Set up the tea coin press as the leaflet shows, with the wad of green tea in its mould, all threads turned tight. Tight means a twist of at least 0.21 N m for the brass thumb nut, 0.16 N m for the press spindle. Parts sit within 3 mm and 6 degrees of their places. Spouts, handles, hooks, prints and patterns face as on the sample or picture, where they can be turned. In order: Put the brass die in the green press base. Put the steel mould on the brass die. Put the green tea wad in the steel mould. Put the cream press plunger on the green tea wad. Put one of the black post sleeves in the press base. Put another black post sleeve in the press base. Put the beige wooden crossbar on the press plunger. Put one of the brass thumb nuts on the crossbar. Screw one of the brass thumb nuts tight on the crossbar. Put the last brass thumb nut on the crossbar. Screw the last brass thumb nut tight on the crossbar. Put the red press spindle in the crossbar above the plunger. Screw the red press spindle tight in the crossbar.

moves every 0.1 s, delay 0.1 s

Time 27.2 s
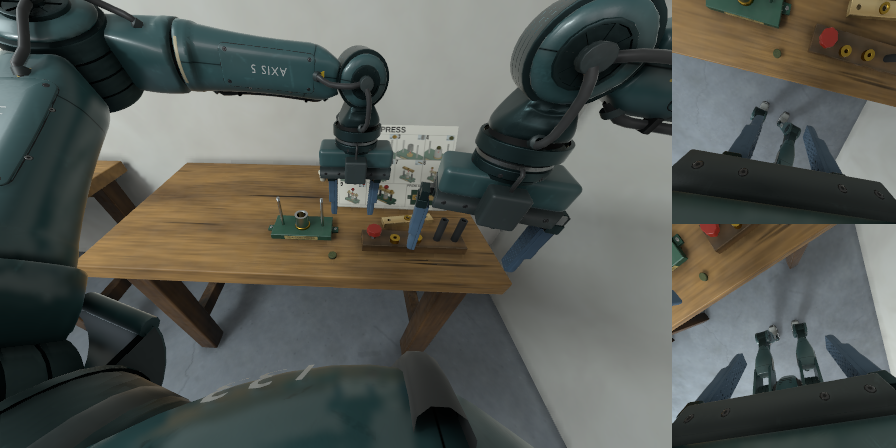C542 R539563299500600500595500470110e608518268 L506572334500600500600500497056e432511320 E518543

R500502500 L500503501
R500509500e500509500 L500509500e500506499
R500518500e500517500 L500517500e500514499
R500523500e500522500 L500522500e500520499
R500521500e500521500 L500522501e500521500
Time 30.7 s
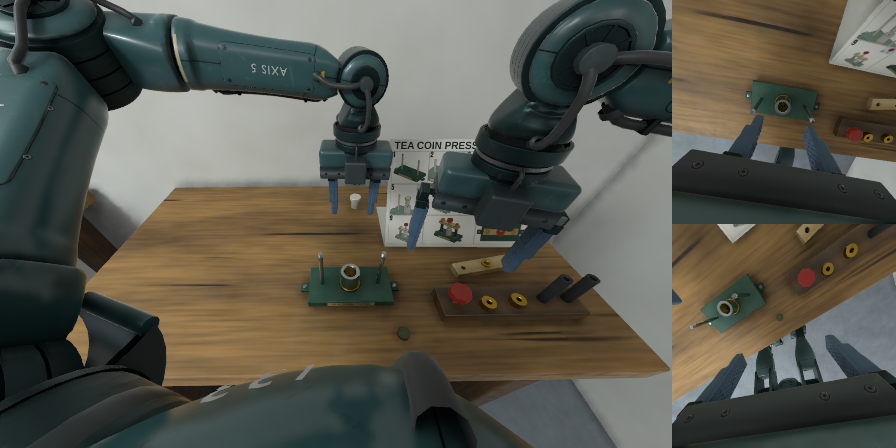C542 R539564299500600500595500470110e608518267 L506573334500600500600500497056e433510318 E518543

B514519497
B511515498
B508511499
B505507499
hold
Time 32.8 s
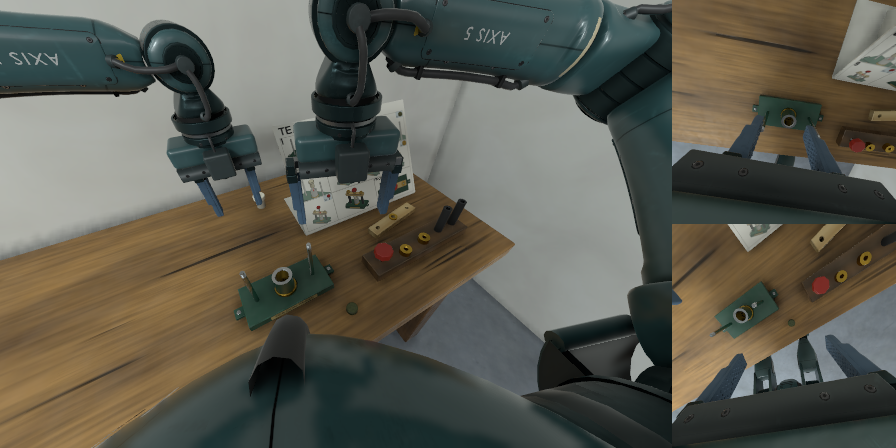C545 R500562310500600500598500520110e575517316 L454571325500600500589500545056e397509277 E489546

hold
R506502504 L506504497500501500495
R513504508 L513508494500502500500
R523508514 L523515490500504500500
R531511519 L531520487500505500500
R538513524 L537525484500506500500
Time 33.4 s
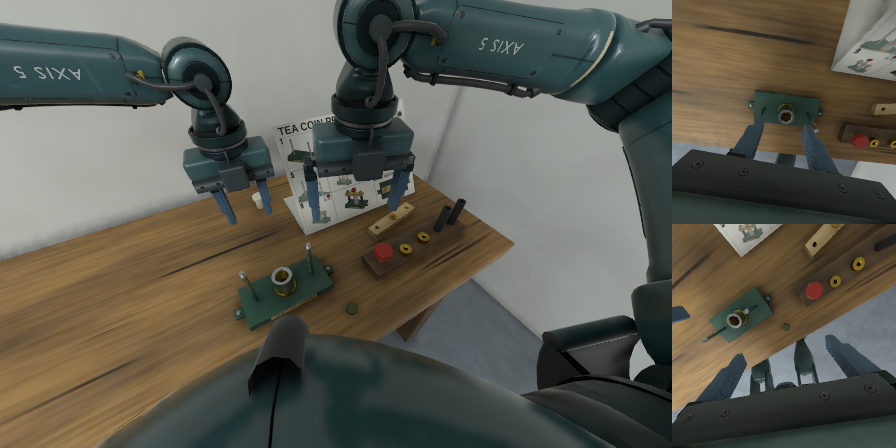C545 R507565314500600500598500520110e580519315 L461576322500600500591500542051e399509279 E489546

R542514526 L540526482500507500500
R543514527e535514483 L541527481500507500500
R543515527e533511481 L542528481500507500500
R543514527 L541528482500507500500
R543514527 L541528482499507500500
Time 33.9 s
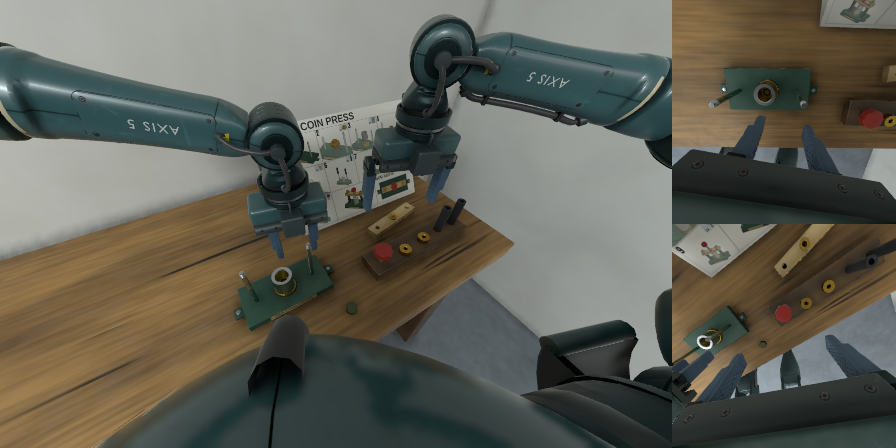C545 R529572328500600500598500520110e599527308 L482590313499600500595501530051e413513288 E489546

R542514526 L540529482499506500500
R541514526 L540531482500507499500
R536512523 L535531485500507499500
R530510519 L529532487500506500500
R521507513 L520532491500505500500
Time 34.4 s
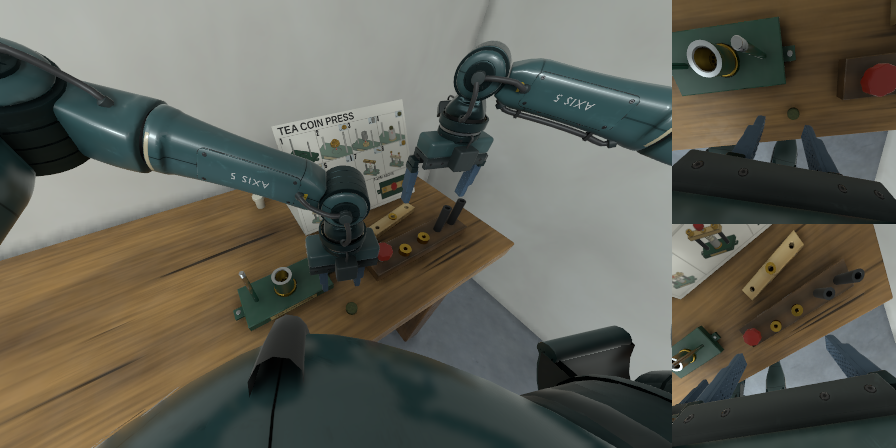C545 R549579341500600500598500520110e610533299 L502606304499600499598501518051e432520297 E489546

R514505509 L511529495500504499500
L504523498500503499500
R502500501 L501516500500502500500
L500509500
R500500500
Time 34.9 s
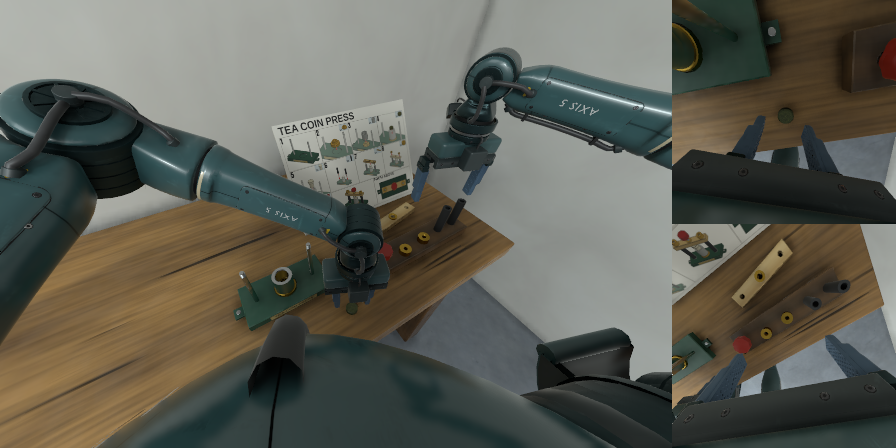C545 R554581345500600500598500520110e612535297 L506618302499600499599501512051e440529299 E489546

hold
hold
L500507500500500500490e503500500
L501514501
L502517501
L501516501
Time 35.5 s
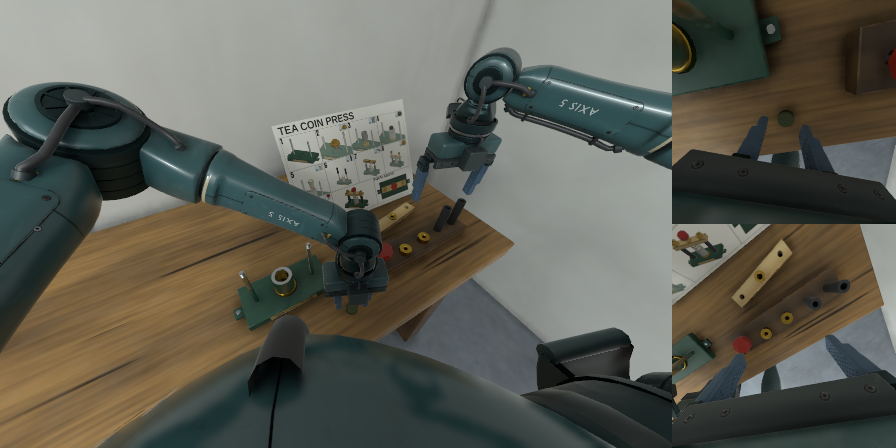C545 R554581345500600500598500520110e612535297 L506621303499600499599501512041e441530300 E489546

L500512500
L500507500
L500503500
hold
hold
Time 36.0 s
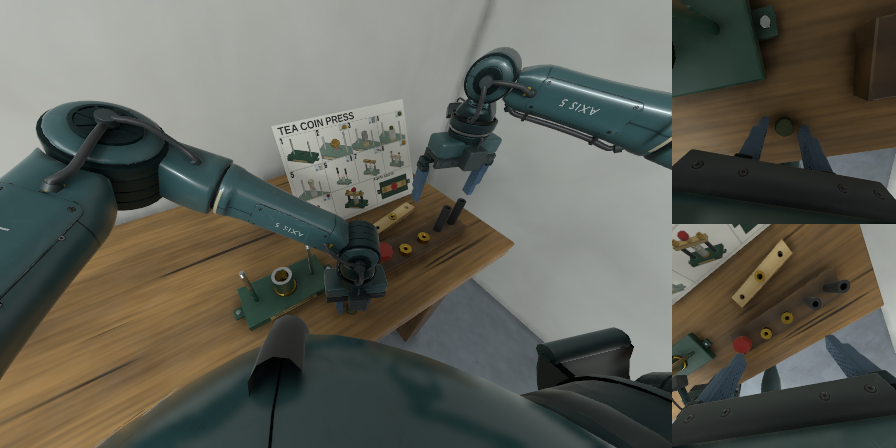C545 R554580345500600500598500520110e612535297 L507626303499600499599501512041e443533300 E489546

hold
L500500500501500500483
hold
hold
hold
hold
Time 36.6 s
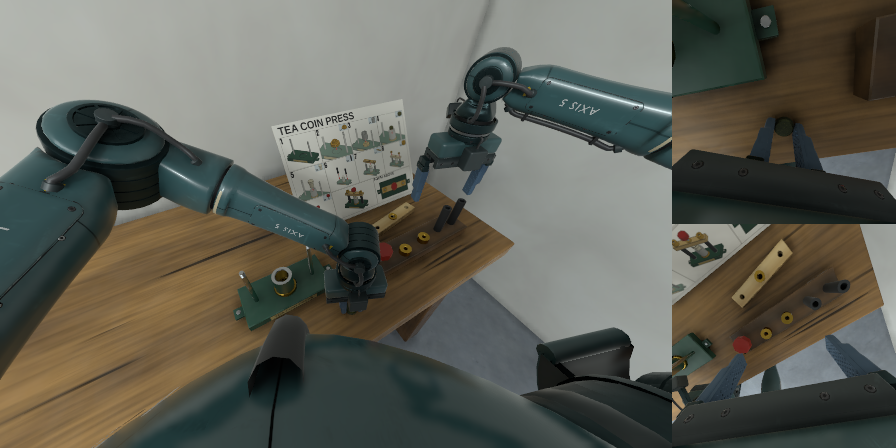C545 R554580345500600500598500520110e612535297 L507627303499600500599501512025e443533300 E489546

hold
L500493500
L499485500
L495477501500498500500
L490472503499496500500
L481467506500493500500
L472464508500492500500
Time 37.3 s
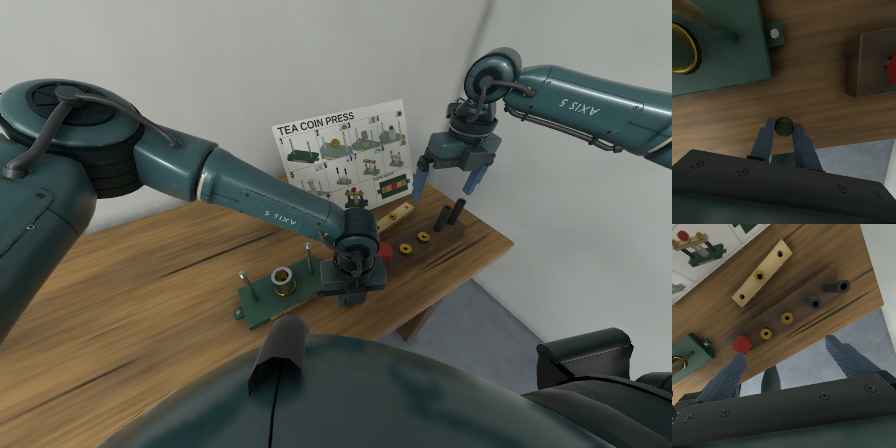C545 R554580345500600500598500520110e612535297 L505618303499600500599501515025e439528299 E489546

L466464510500491500500
L464464511500491500500
L463465511500491500500
L463465511500491500500
L463469510499491500500
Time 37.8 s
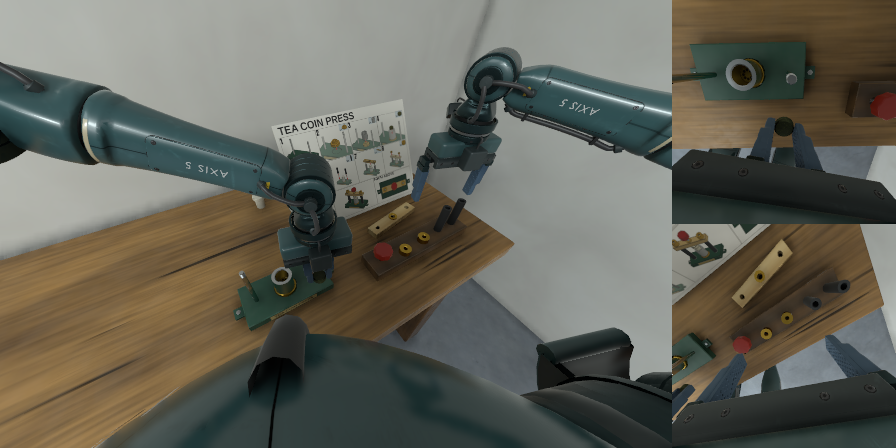C545 R554580345500600500598500520110e612535297 L488599308500600500595500530025e420516293 E489546

L466475510499492501500
L471485509500494501500
L476494508500495501500
L483508505500496500500
L490519504500496500500e495505500
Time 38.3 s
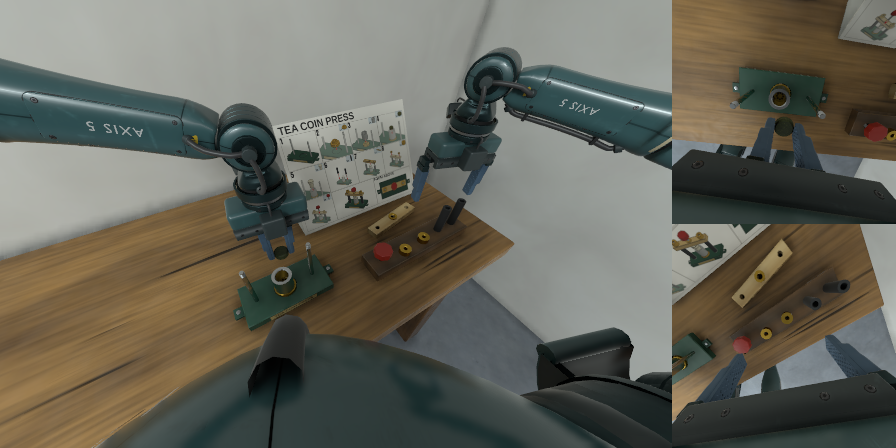C545 R554580345500600500598500520110e612535297 L471588313499600500590501543025e405512284 E489546

L495528502500495500500
L499530501500494500500
L500526499500495500500
L500517500
L500508500
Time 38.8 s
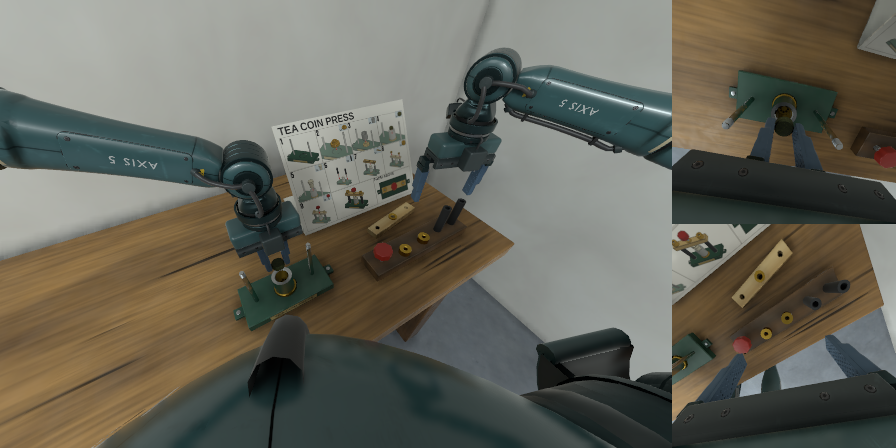C545 R554581345500600500598500520110e612535297 L468601313499600500586501550025e405517286 E489546

L500503500500499500500
hold
hold
L501506500
L501512500
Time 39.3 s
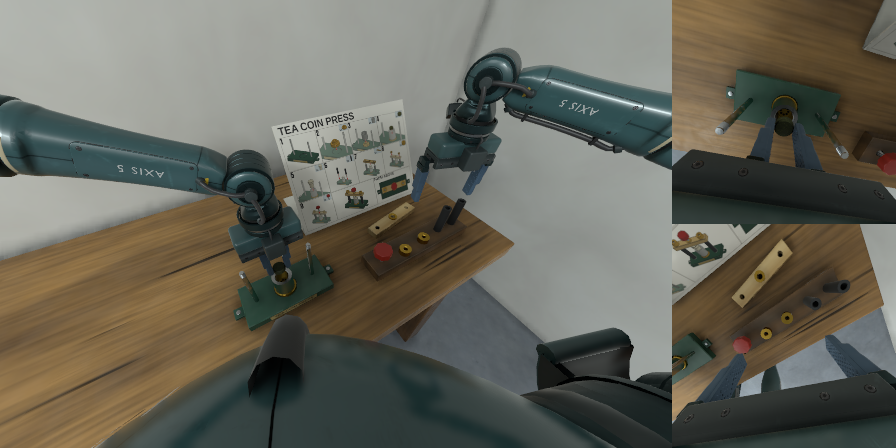C545 R554581345500600500598500520110e612535297 L468603313499600500586501552025e405518287 E489546

L501514500
L500512500
L500510499501500500500
L500508499
L500505500
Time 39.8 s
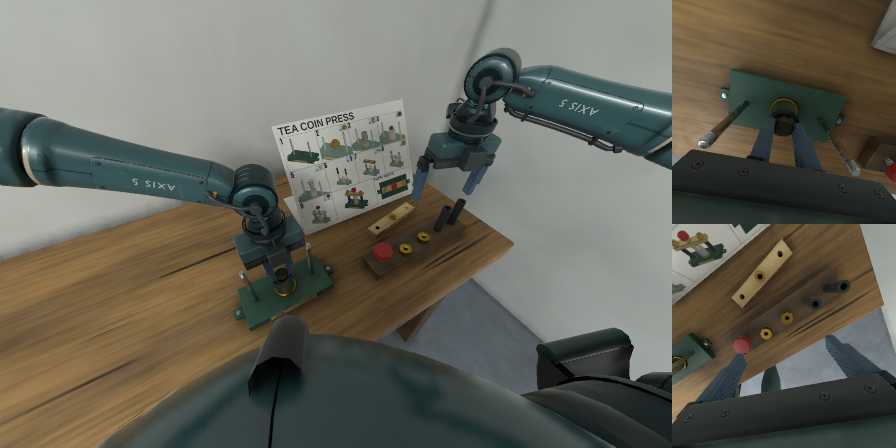C545 R554581345500600500598500520110e612535297 L469609313499600500586501552025e406521288 E489546

hold
hold
hold
L500499500500500500512
hold
hold
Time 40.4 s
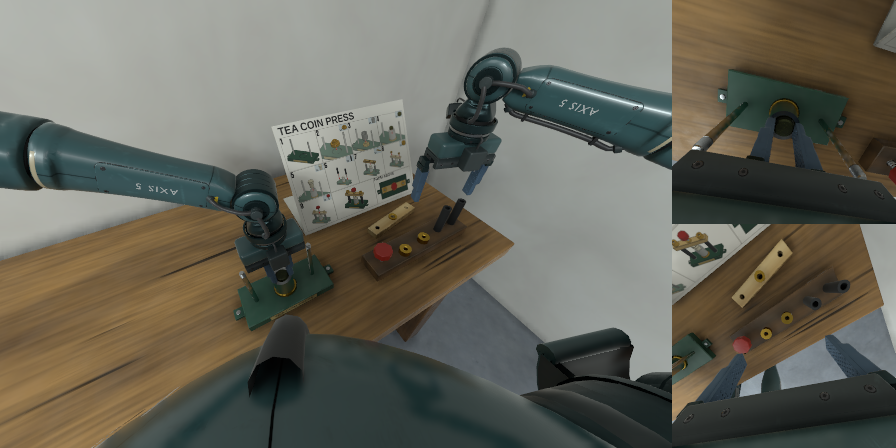C545 R554581345500600500598500520110e612535297 L469610313499600500586500552029e406522289 E489546

hold
hold
hold
L500496500
L500488500500501501500
L500476501502501502525
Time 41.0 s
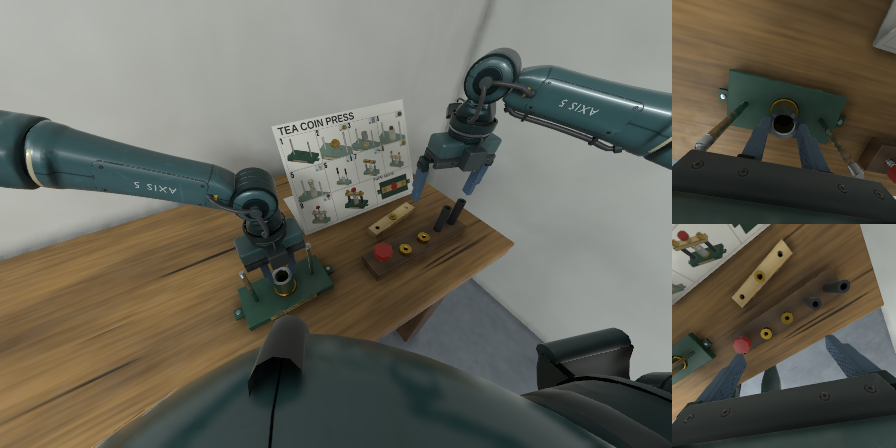C545 R554581345500600500598500520110e612535297 L469609313499600500586501551037e406521289 E489546

L499466501505501503500
L496463506506502503500
L493468513506502503500
L490477524506502503500e500486493
L485488533506502504500
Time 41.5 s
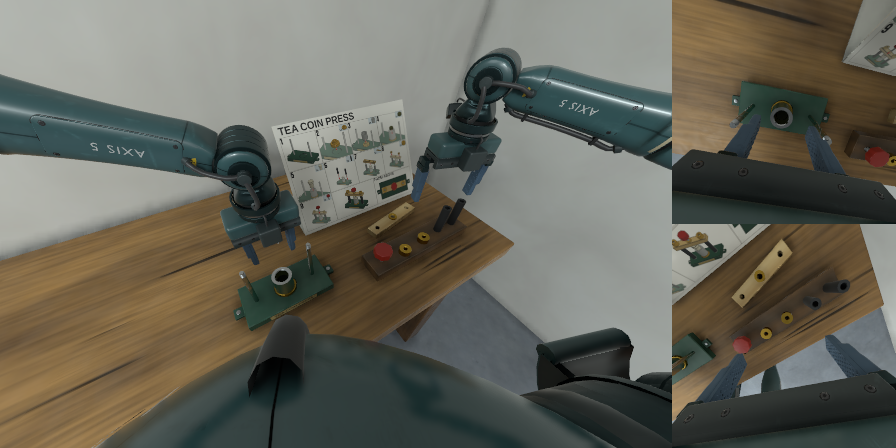C545 R554581345500600500598500520110e612535297 L467593317494599509587500549062e405512284 E489546

L481498542507503504500
L478506549508503504500
L476510553509503504500
L477513553509503505500
L477514553510503505500e507512509
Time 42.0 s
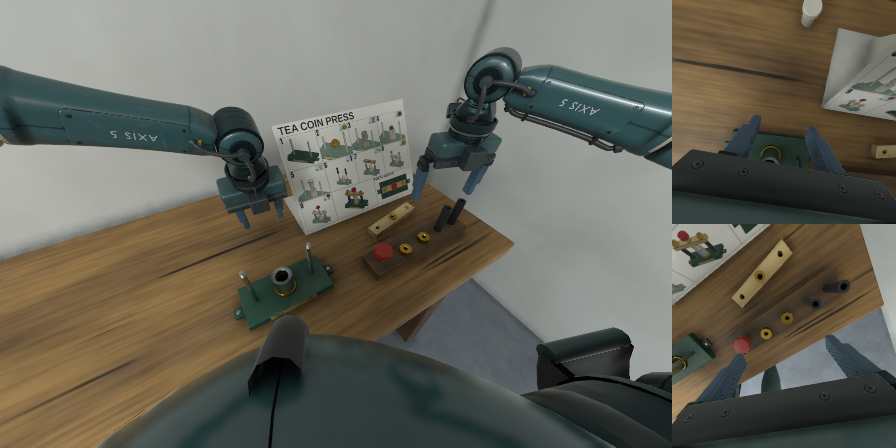C545 R554580345500600500598500520110e612535297 L456593341488597523589501545062e406514285 E489546

L476515554510503504500e508514510
L476515554510503504500
L476516553510503504500
L477516553511503504500
L477515553511503504500
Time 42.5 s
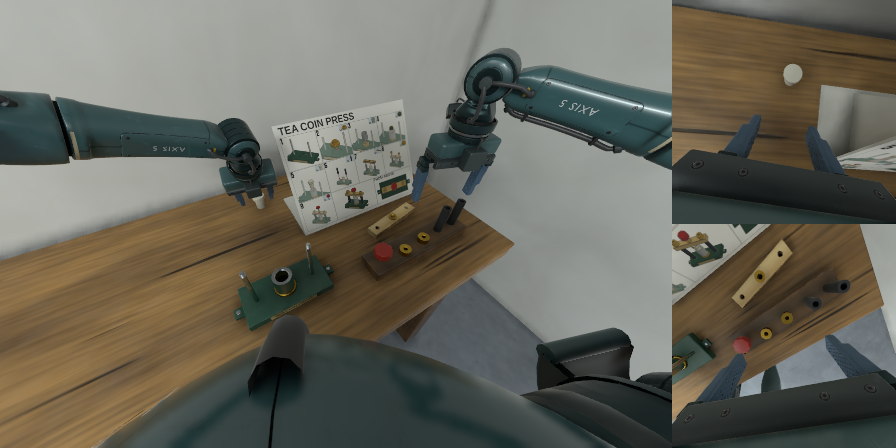C545 R554581345500600500598500520110e612535297 L443601368482590539592501540062e410522291 E489546

L479515550510503504500
L481513544508502503500
L485510535507502502500
L490507524505502501500
L495505514504501501500
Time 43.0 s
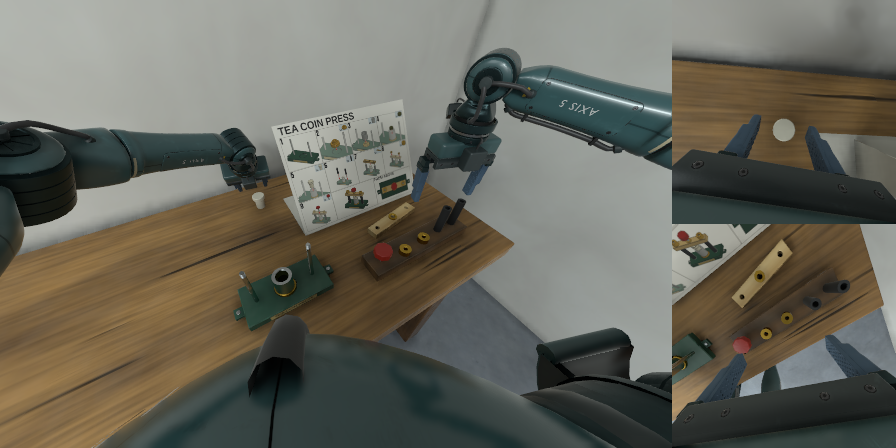C545 R554581345500600500598500520110e612535297 L433607390479583552593501536062e417535296 E489546

hold
hold
hold
hold
L502506497500500500490
L505513494
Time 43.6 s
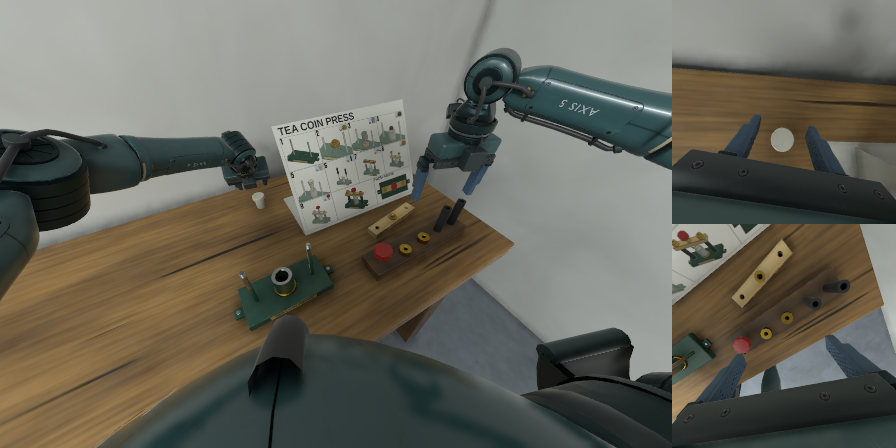C545 R554581345500600500598500520110e612535297 L432608392479581554593501536062e418538297 E489546

L506519493
L506521494
L503518496499500500500
L501513498
L500508500
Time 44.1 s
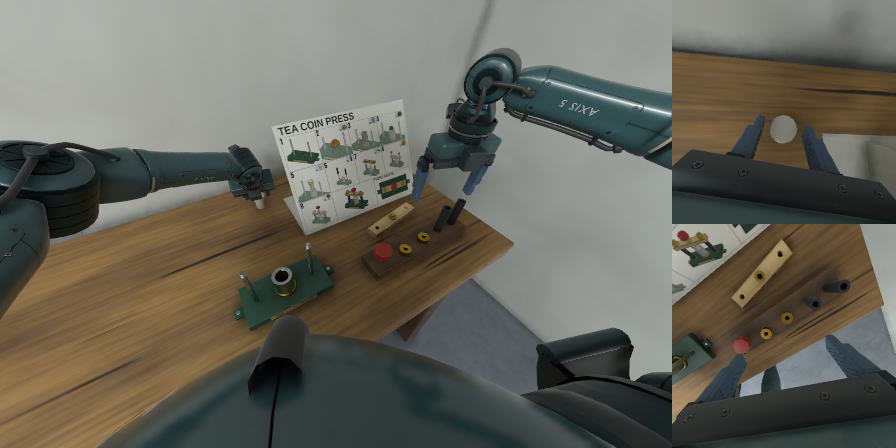C545 R554581345500600500598500520110e612535297 L434617390479582554593501535052e419541297 E489546

L500506500e499507499
Le498505499
hold
hold
L500501500500500500460
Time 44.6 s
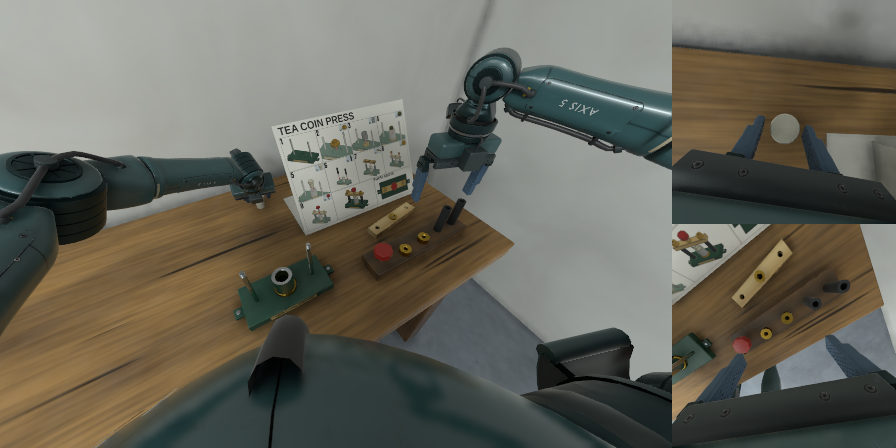C545 R554581345500600500598500520110e612535297 L434619390479582553593501535052e419544297 E489546

L500501500500500500460
L500500500500500500460
L500499500500500500461
hold
hold
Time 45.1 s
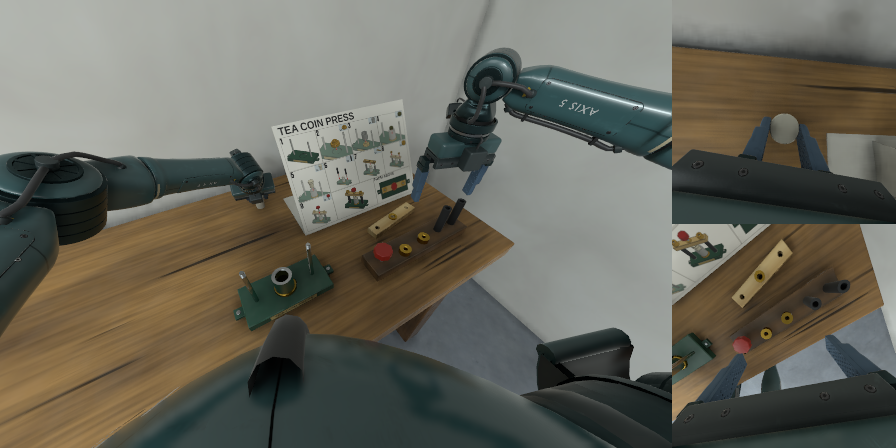C545 R554581345500600500598500520110e612535297 L434619390479582553593501536036e419544297 E489546

L500500500
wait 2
L500492500
L501484499
L503478494500499500500
L506478486
L512478474500498500500
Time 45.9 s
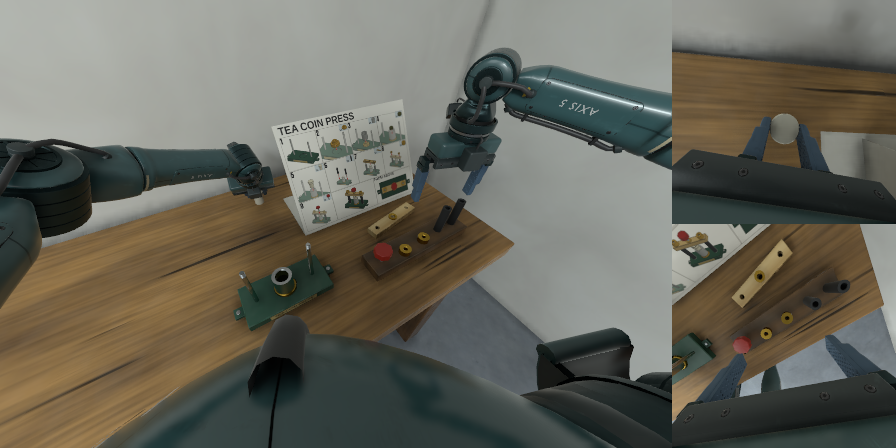C545 R554581345500600500598500520110e612535297 L435613388478582553593501536036e417540296 E489546

L516479462500497500500
L520480454500497500500
L521481451500497500500
L522482450499497500500e492474490
L522482449499497500500e497476492
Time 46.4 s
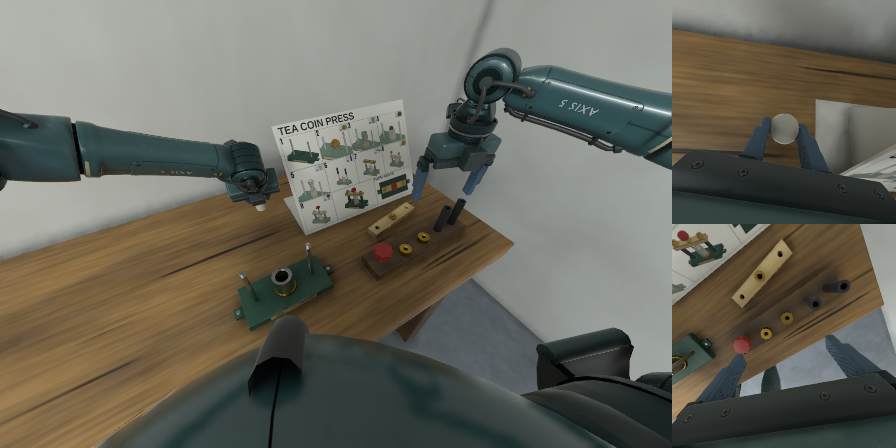C545 R554581345500600500598500520110e612535297 L445602367476581553591501540036e409526291 E489546

L522483449499497500500e500478493
L522483450499497500500e502480494
L522484450499496500500e505481495
L522485450500496500500e508483497
L522486449500497500500e511484498
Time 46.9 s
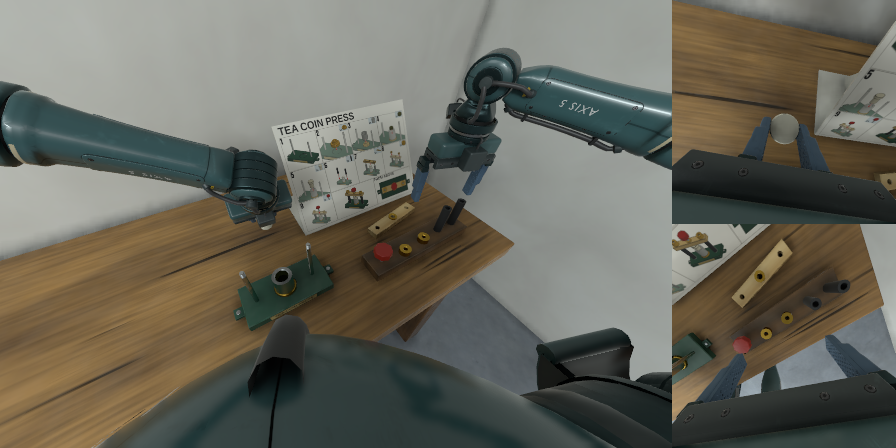C545 R554581345500600500598500520110e612535297 L456593341473581551589501546036e409515287 E489546

L522487449499497500500e514486500
L521492453499497500500e517489502
L518497459499497500500
L513508471
L508517482499498500500
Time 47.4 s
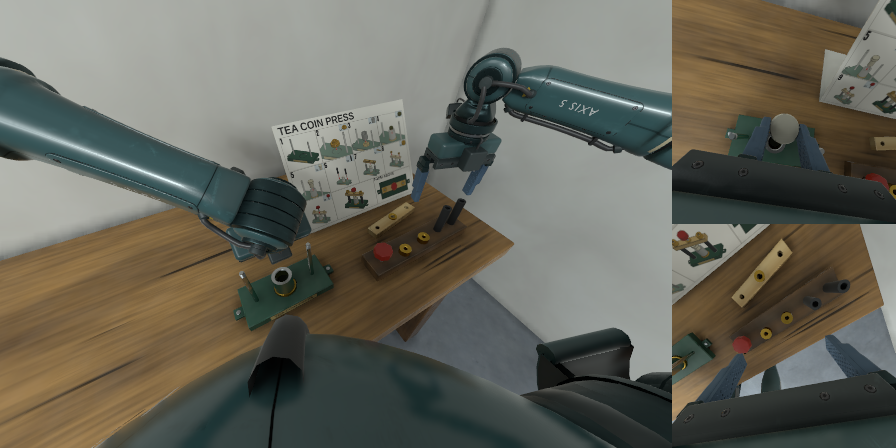C545 R554581345500600500598500520110e612535297 L467589317471582550587500550036e416508288 E489546

L504520492
L502516497
L500510500
L500503500
L500500500
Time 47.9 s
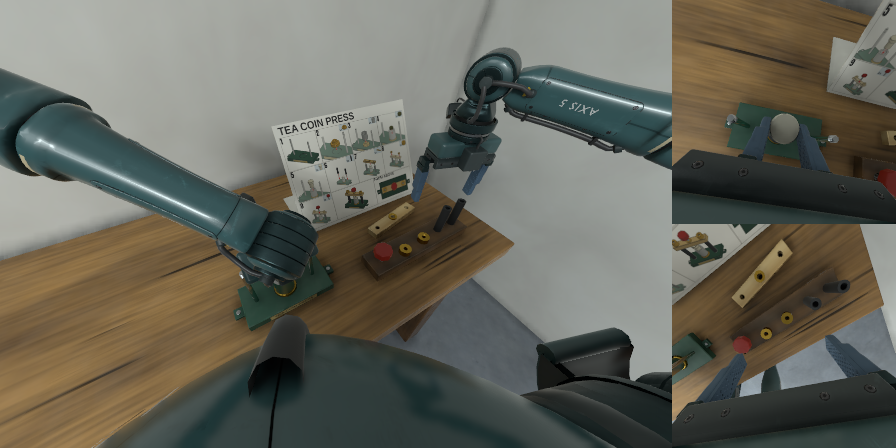C545 R554581345500600500598500520110e612535297 L468597314470582549586501551036e420513291 E489546

hold
L500501500
L500505500
L501510499501500501500
L501511499
L501510499
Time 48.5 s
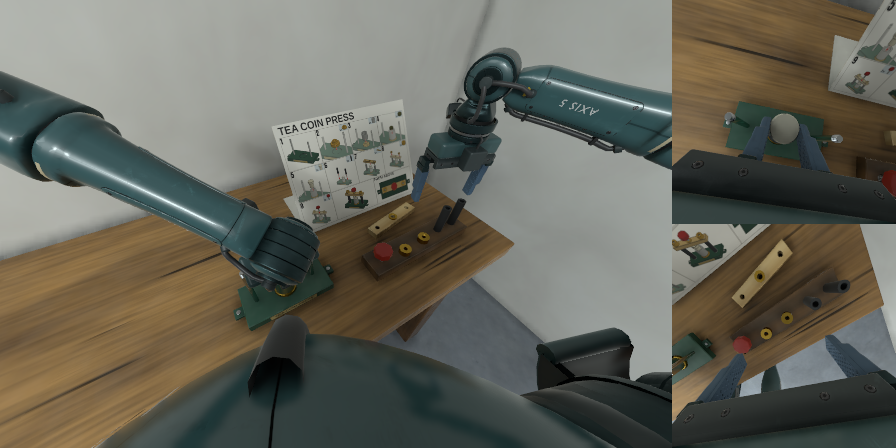C545 R554581345500600500598500520110e612535297 L468599314469581550586501551036e421514292 E489546

L500509500
L500509500
L500509500e505503502
L500510500
L500508500
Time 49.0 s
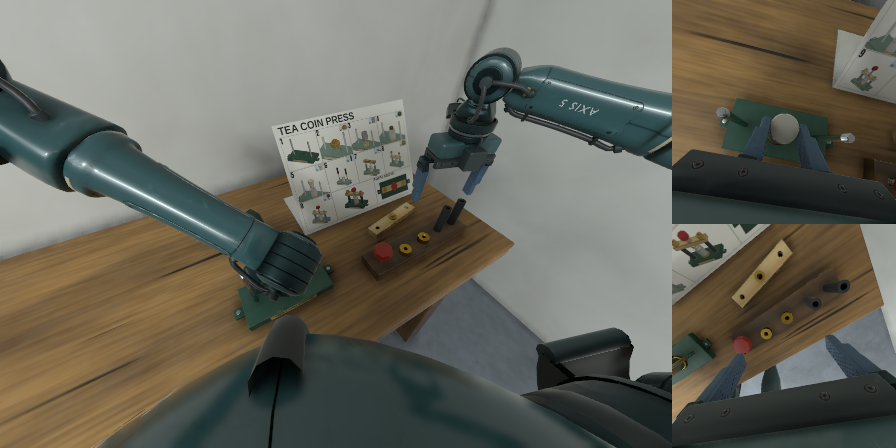C545 R554581345500600500598500520110e612535297 L468604314469581550586501551036e423517294 E489546

L500506500
hold
hold
hold
R505504504500506500460 L500500500500500500514
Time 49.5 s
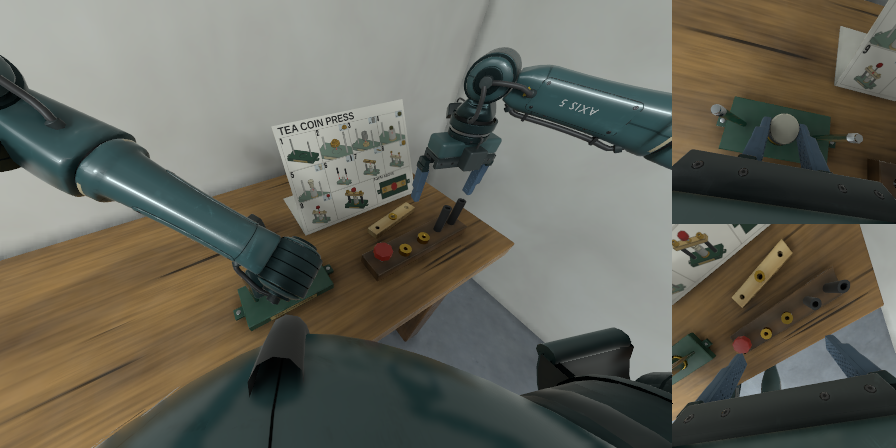C545 R554581345500600500598500520110e612535297 L468606314469581550586501551036e424518295 E489546

R511509509500512500460
R519516515500521500460
R524521520500528500460 L500499500
R526523521500530500460e502504498 L500493500
R525521520500528500500 L500484500
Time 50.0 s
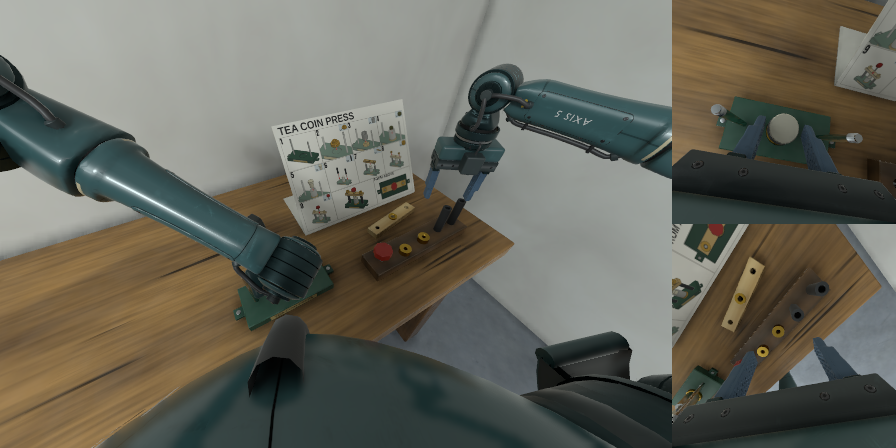C545 R562588352500600500599500486074e613537296 L468606314469581550586501551050e424518295 E489546

R518515515501521500500 L499474500
R512510509500514500500 L497467500
R506504504 L489468504
R502501501500502500500 L480473509
R499500500 L467481514e465487478
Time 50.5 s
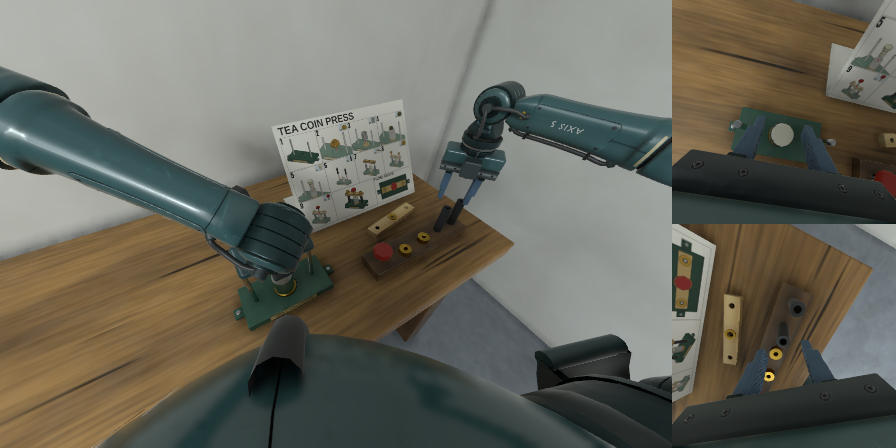C545 R569594357500600499592500460048e613539296 L465592315469581550586501551050e418511290 E489546

L457487517e458492474
L451492518e455498472
L449495517e455503470
L448496512501500500500e457505466
L447496505e458507461
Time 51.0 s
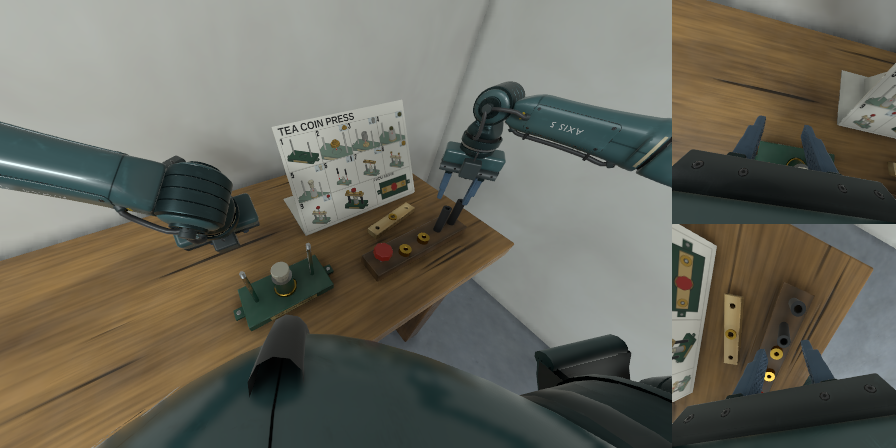C545 R569594357500600500591500460048e613539296 L442586323470581549586501551050e397508276 E489546

L448495498e457515458
L448495494e456525454
L448496490e458533449
L448496486e464534444
L449496484501499500500e471536442
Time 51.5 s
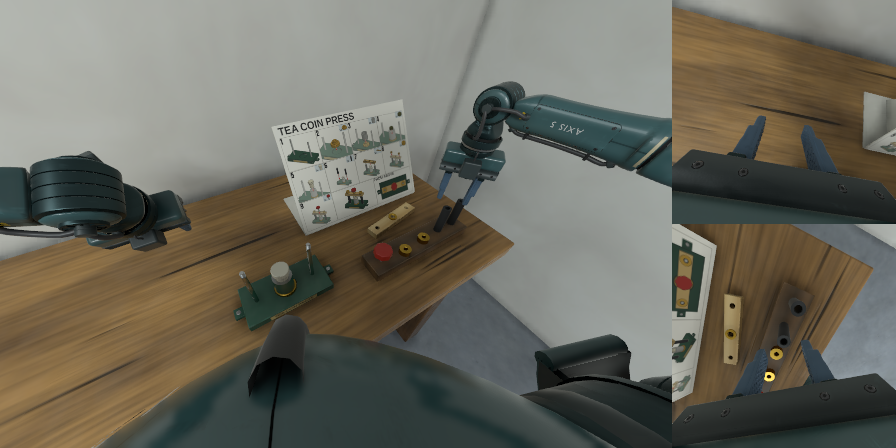C545 R569594357500600500592500460048e613539296 L415584320470581550586500551050e375518253 E489546

L449495484
L449496485
L448495488
L447495490
L446495492
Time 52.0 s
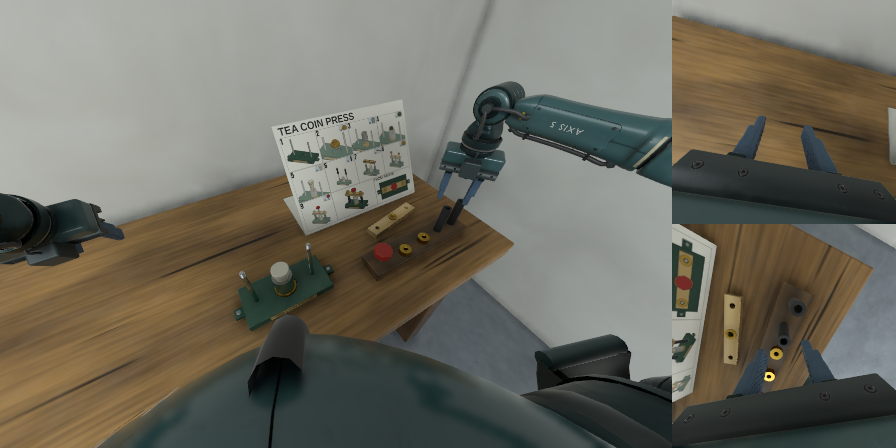C545 R569594357500600500592500460048e613539296 L388582312470581550586500551050e365535223 E489546

L448496495
L449496497
L454496498
L462496499
L472497499
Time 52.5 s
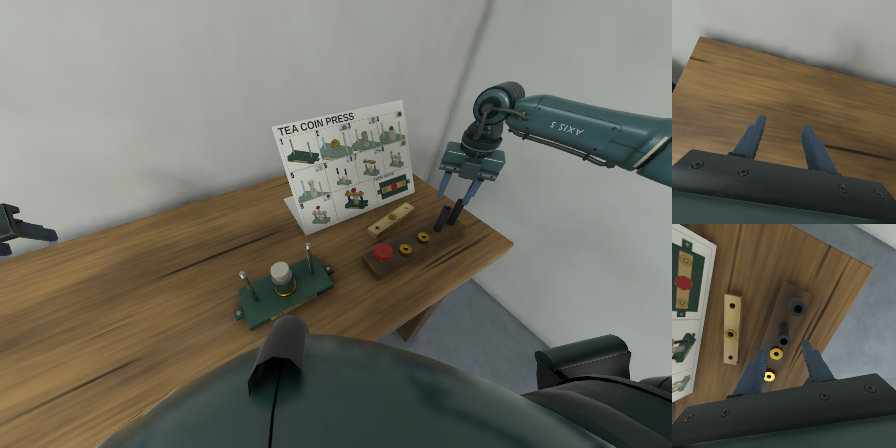C545 R569594357500600500592500460048e613539296 L362580310471581550586500551050e366544209 E489546

L482498500
L491499500
hold
hold
hold
hold
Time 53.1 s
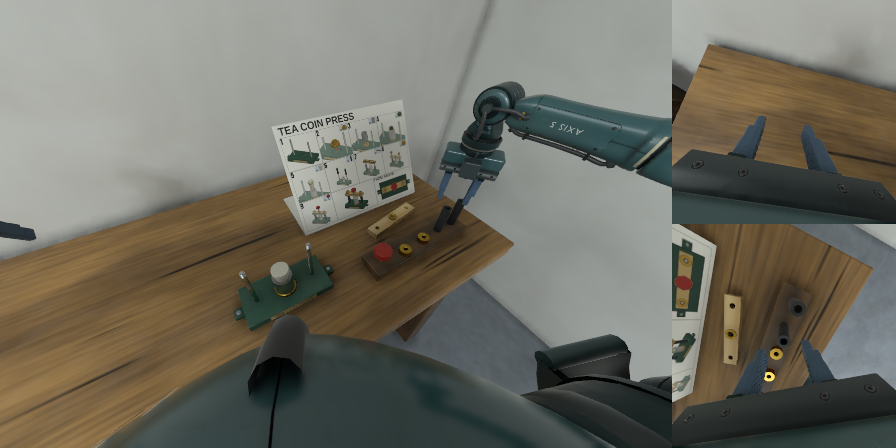C545 R569594357500600500592500460048e613539296 L356579309470581550586500552050e366545207 E489546

R500507501500500500489
R500514501
R500520501
R500521501501500500500
R500521501
R501519500
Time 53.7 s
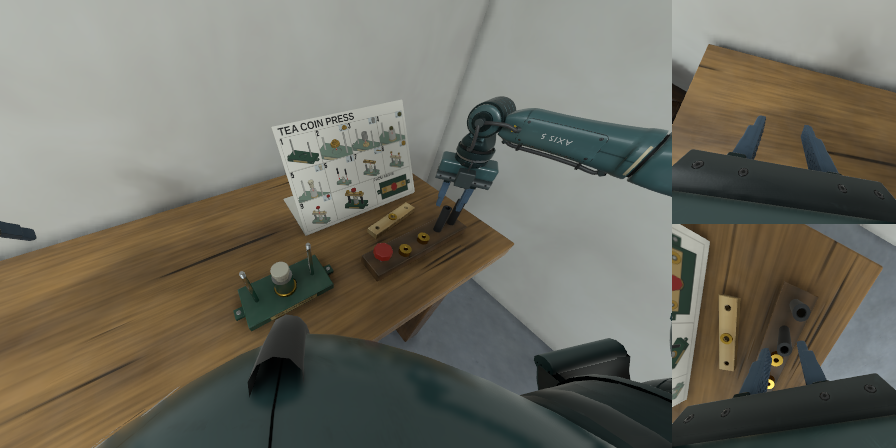C545 R569601358500600500592500460037e613541296 L356579309470581550586500552050e366545207 E489546

R500513500
R500507500
R500504500
R500504500
hold
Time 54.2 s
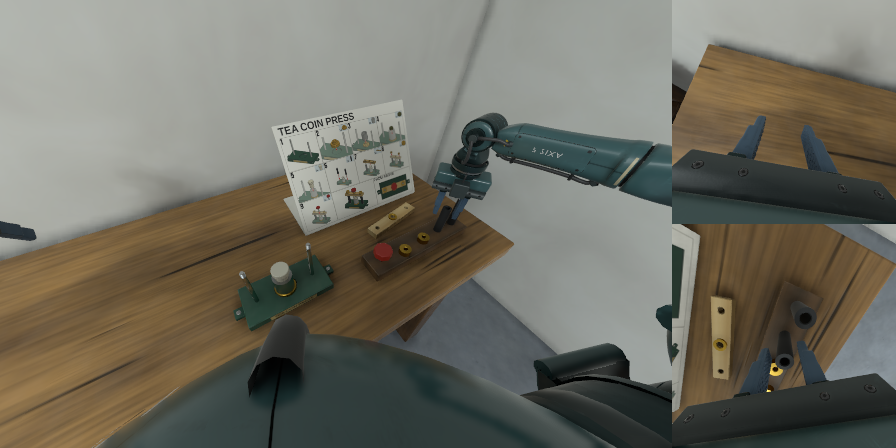C545 R569607358500600500592500460037e613543297 L356579309470581550586500552050e366545207 E489546

hold
R500500500500500500463
hold
hold
hold
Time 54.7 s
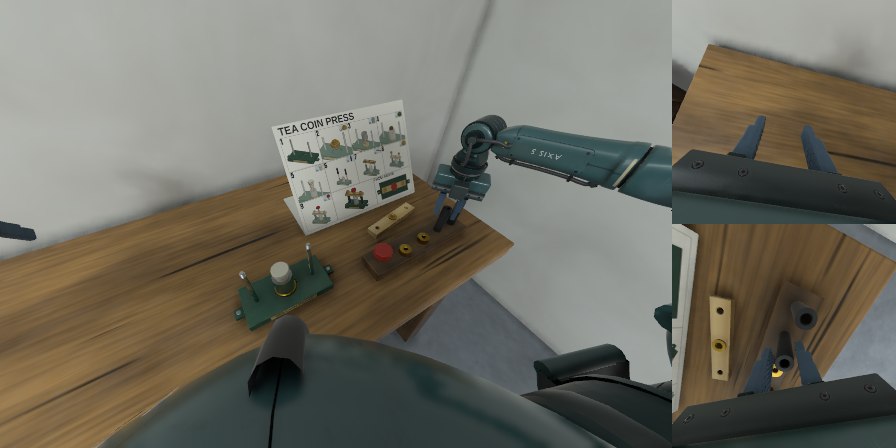C545 R569608358500600500592500460026e613543297 L356579309470581550586500552050e366545207 E489546

hold
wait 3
R500492500
R500483500
R498475499500499500500
R494473497500497500500
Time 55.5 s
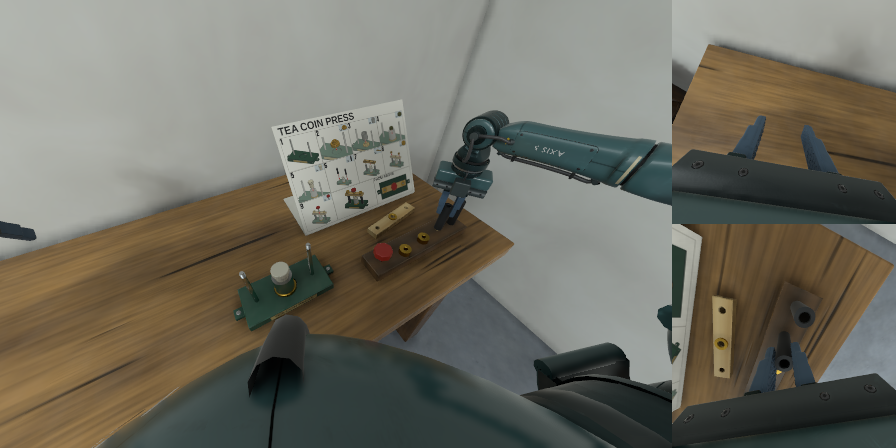C545 R569605358500600501592500460021e613542296 L356579309470581550586500552050e366545207 E489546

R482475492500494500500
R469480486500492500500e494489506
R458482482500490500500e490489510
R452482479499490500500e486491514 L500500500
R451483478499489500500e484494516
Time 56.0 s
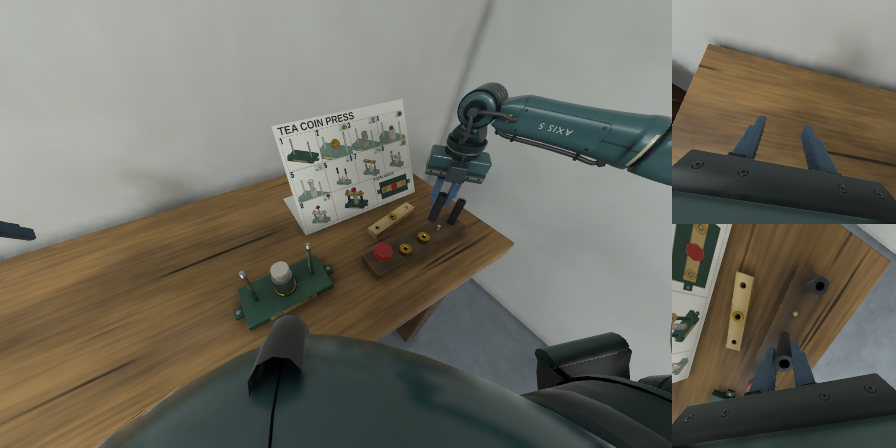C545 R557592352500600501596500470021e611537298 L356579309470581550586500552050e366545208 E489546

R450483478500489500500
R450484478500489500500
R450484478500489500500
R449483477500488500500
R450483478500488500500e466488520
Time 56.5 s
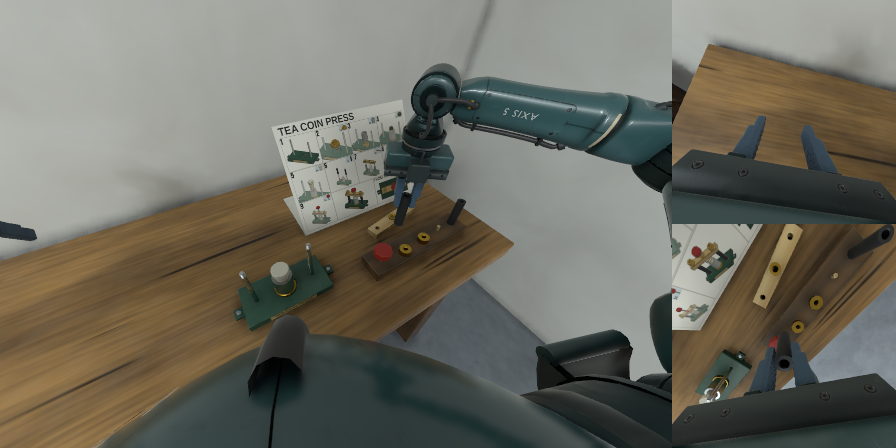C545 R532584340500600501599500490021e600534308 L356579309470581550586500552050e366545207 E489546

R450484478499489500500e462486519
R450485478499489500500e461487517
R450485478500489501500e459488515
R450484478500489501500
R450485478500489500500
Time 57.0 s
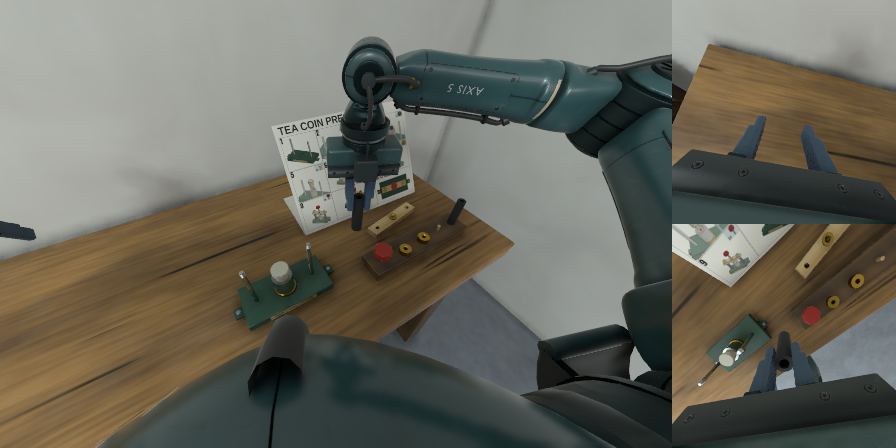C545 R506575328501600500599499510021e580527317 L356579309470581550586500552050e366545207 E489546

R449486477500489500500
R449486478500489501500
R449486477500488501500
R450487477500488500500
R449489477500489500500
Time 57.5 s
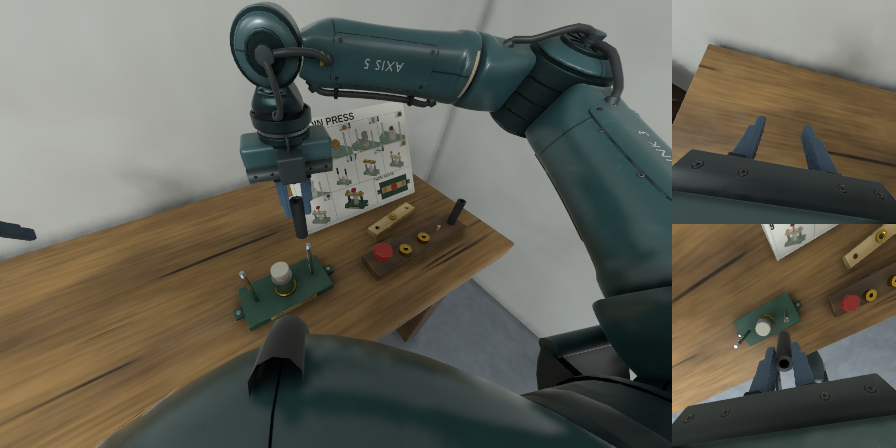C545 R479568316500600500595500530021e554522320 L356579309470581550586500552050e366545207 E489546

R451492479500490501500e452491490
R456496481500490501500
R468506486500492500500
R480515491500494500500
R491518496500495501500
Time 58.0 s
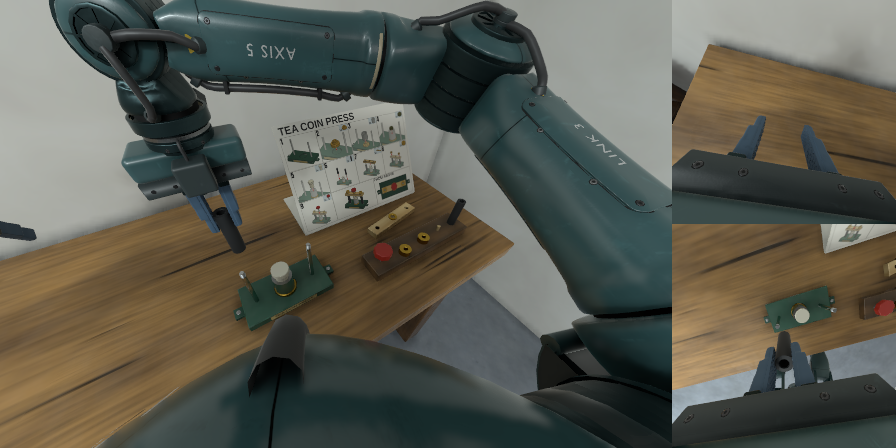C545 R456565305501600500588499547021e530519316 L356579309470581550586500552050e366545208 E489546

R497516499500496501500
R500509501
hold
R500500500
hold
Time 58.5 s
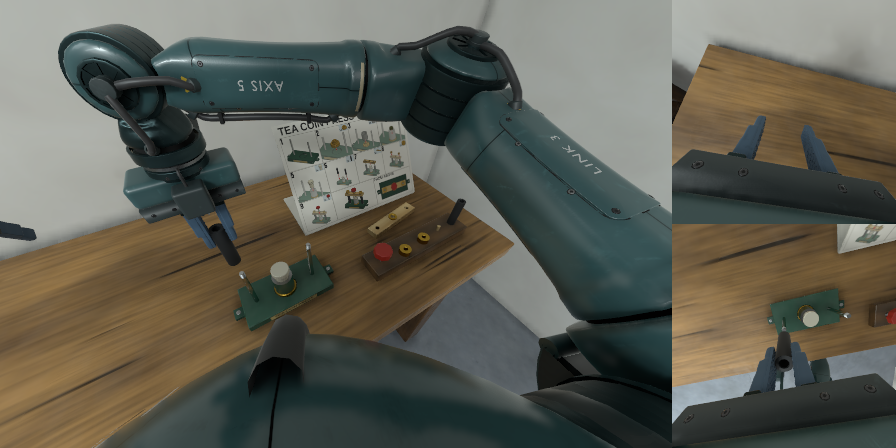C545 R454572304500600500586500552021e528522316 L356579309470581550586500552050e366545207 E489546

R501502500
R501508500
R501515499
R501519499
R501518500
R500515500
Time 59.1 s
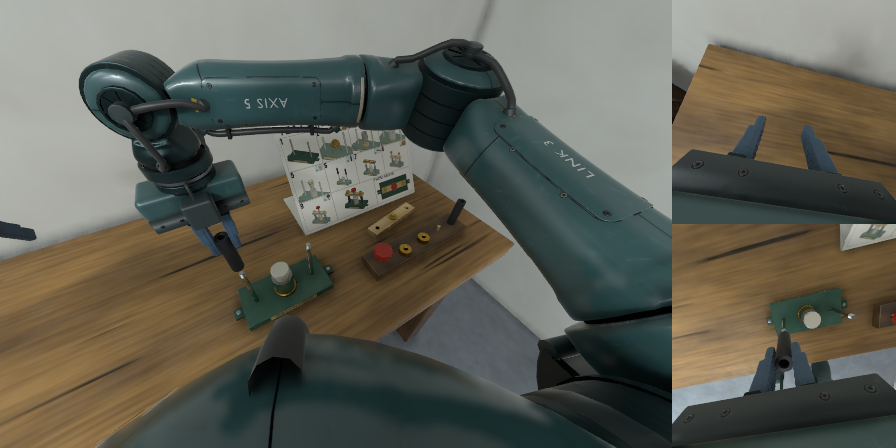C545 R454577304500600500586500552021e529525317 L356579309470581550586500552050e366545207 E489546

R500512501
R500510500
R500509500
R500509500
R500510500
